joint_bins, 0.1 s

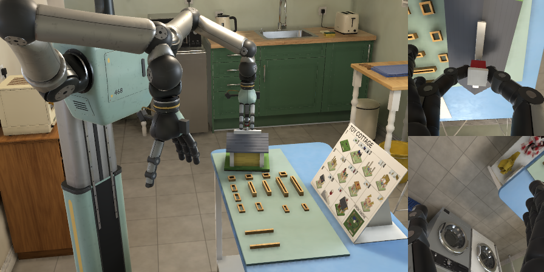R joints 139 40 -130 111 -72 31 63, 496 -253 1242, 0 0 -100, 0 100 0, 126, tips 0 -75 145, 23 74 147, 0 74 147, -23 74 147. L joints 67 116 -91 112 -65 3 25, 214 608 1025, 1 -4 -100, -49 87 -4, 14, tips 0 19 144, 23 -78 145, 0 -13 146, -23 -77 145. Torso joints 886. Base. Camera 1114 -978 1722, -54 75 -39, 82 57 -3

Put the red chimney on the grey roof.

128 128 128 128 128 128 128 255 128 128 128 128 128 128 128 128 128 128 128 128 127 125 128 125 127 129 128 0 128 128 128 128 128 128 128 128 128 128 128 128 128 128 128 128
